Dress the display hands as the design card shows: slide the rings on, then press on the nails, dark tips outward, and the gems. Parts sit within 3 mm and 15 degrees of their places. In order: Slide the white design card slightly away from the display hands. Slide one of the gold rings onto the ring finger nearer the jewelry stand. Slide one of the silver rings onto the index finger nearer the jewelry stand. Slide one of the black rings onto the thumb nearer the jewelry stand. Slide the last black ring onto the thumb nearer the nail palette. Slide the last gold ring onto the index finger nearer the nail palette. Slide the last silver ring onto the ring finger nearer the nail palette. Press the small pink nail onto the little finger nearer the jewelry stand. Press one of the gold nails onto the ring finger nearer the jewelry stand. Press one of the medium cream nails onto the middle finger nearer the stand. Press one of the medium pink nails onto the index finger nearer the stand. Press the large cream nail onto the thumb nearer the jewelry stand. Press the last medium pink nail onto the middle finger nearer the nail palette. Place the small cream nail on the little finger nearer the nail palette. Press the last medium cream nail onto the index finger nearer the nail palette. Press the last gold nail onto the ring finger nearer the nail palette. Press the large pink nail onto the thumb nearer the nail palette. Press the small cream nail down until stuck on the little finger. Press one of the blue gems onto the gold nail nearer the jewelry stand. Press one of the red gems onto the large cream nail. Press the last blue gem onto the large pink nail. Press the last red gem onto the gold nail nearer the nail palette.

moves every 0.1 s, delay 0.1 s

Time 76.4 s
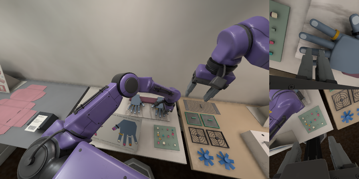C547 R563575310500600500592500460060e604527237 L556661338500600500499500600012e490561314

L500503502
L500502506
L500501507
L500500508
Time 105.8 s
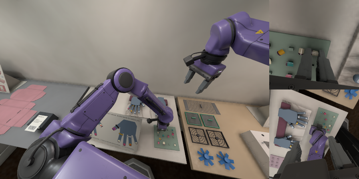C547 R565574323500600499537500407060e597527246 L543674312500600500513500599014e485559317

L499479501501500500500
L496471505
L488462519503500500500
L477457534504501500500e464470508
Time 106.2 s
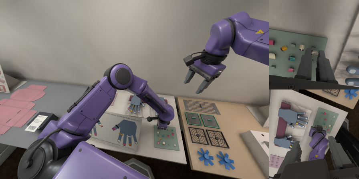C547 R565574323500600499537500407060e597527246 L543667313500600501513499599014e483554316

L463464547504501499500e454474512
L451478552504501500500e449482514
L439491548505501500500e448485512
L433498539505501500500
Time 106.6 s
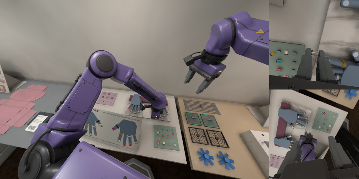C547 R565574323500600500537500407060e597527246 L530655329501600506514494599014e469545320

L432502526505501500500
L437505516505500500500
L452508509504500500500e472492499
L469509504503500500500
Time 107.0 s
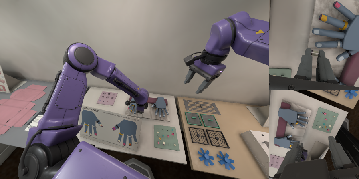C547 R565574323500600499537500407060e597527246 L507656338502599512515488598014e452540321

L485507502
hold
hold
hold
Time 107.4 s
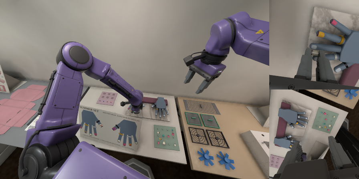C547 R565574323500600499537499407060e597527246 L501658339502599514515486598014e448539321

hold
L498504500
L497508500
L496512500
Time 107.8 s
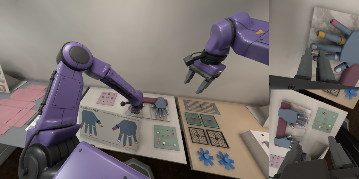C547 R565574323500600499537500407060e597527246 L501659339502599514515486598014e448539321

L497511500
L498509500
L499505500
L500503500
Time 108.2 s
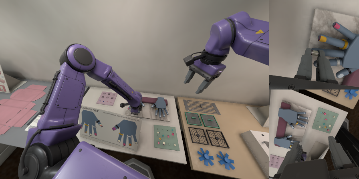C547 R565574323500600499537500407060e597527246 L500662339502599514515486598014e449541322

hold
hold
hold
L500500500500500500510
L500500500500500500505
